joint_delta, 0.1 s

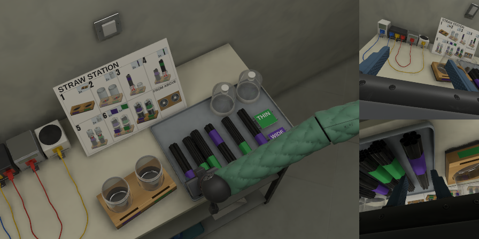R joints 120 32 -126 118 -113 62 -81, 768 -91 71, 55 -6 -84, 11 99 0, 45. L joints 36 97 -35 139 10 -34 -88, 656 419 244, 97 -19 -12, -18 -98 8, 110. Torso joints 463. Base. Camera 379 234 1407, 39 -27 -88, -59 -81 -2

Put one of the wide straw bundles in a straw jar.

R494500498501492500506500 B500500500
